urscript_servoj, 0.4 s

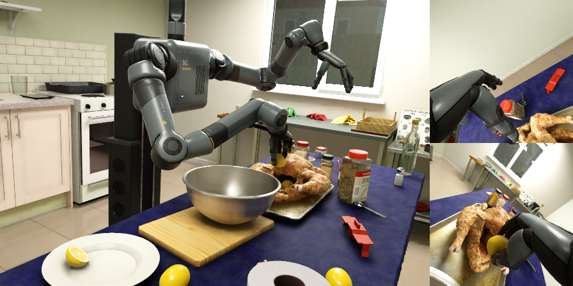R joints 26 21 -44 116 54 -70 -22, 437 99 183, 1 18 -98, 8 98 18, 40, tips 17 19 124, 26 76 125, 6 75 124, -14 43 57. L joints 46 65 -19 122 61 -97 50, 571 236 444, 0 0 -100, -100 0 0, 96, tips 17 13 122, 29 -106 123, 6 -107 125, -18 -107 121. Torso joints 710. Base. Camera 746 -1129 509, -41 89 -22, 90 43 6
servoj([0.4511, 0.3715, -0.7649, 2.0168, 0.9491, -1.2220, -0.3827]) # right
rq_move(149) # right
set_thumb([0.017, 0.019, 0.124]) # right
set_index([0.026, 0.076, 0.125]) # right
set_middle([0.006, 0.075, 0.124]) # right
set_ring([-0.014, 0.043, 0.057]) # right
servoj([0.8098, 1.1306, -0.3400, 2.1260, 1.0574, -1.6854, 0.8640]) # left
rq_move(0) # left
set_thumb([0.017, 0.013, 0.122]) # left
set_index([0.029, -0.106, 0.123]) # left
set_middle([0.006, -0.107, 0.125]) # left
set_ring([-0.018, -0.107, 0.121]) # left
set_torso([0.710])
set_base([0.000, 0.000, 0.0000])

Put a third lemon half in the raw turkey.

servoj([0.4887, 0.3046, -0.8070, 1.8451, 0.9900, -1.1397, -0.5100]) # right
rq_move(187) # right
set_thumb([0.018, 0.030, 0.122]) # right
set_index([0.026, 0.070, 0.124]) # right
set_middle([0.006, 0.070, 0.123]) # right
set_ring([-0.013, 0.043, 0.057]) # right
servoj([0.8115, 1.1309, -0.3383, 2.1278, 1.0596, -1.6880, 0.8655]) # left
set_base([0.000, 0.000, -0.0001])
